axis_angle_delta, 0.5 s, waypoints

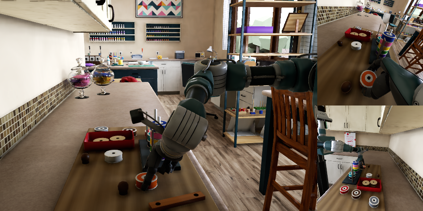R 538 125 30, 41 5 -91, 12 -99 0, 50, tips 15 14 125, 24 79 126, 7 79 125, -10 40 65, -21 39 59. Base. Camera 373 745 366, 21 -95 -22, -98 -21 0

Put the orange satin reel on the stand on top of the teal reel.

position: 0.0 0.0 1.8; rotation: 0.97 0.21 -0.12 0.2; gripper: 3.4; thumb: 0.0 1.2 -0.1; index: -0.1 -0.6 -0.1; middle: 0.0 -0.8 -0.1; ring: 0.0 0.0 -0.5; little: 0.1 0.0 -0.4
base: 0.0 0.0 0.0
